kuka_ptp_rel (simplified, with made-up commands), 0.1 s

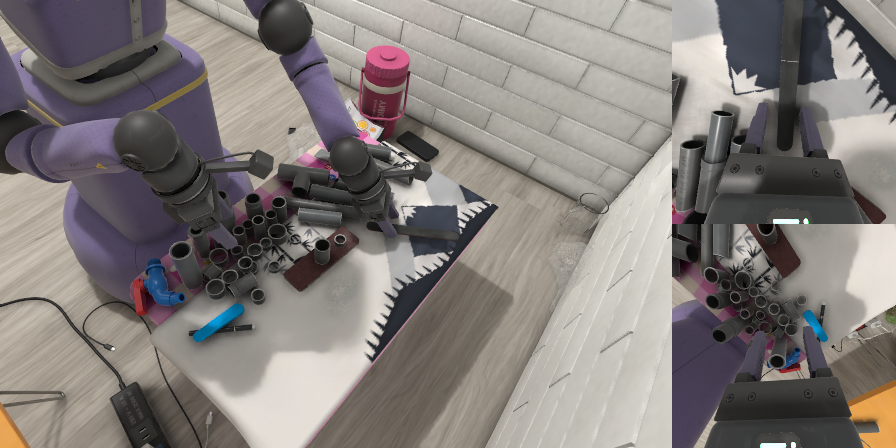R joints 23 14 -18 117 24 -96 153, 377 -83 447, 19 26 -95, 80 -60 0, 42. L joints 55 9 -47 32 -2 -38 -107, 507 188 299, 46 25 -85, 48 -88 0, 36. Torso joints 13. Camera 705 -286 928, -35 50 -79, 78 62 5

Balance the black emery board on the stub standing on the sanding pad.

L: PTP_REL {A1 0.41, A2 -0.53, A3 -0.14, A4 -1.51, A5 -0.18, A6 0.77, A7 0.06}
L: GRIP(16.2)
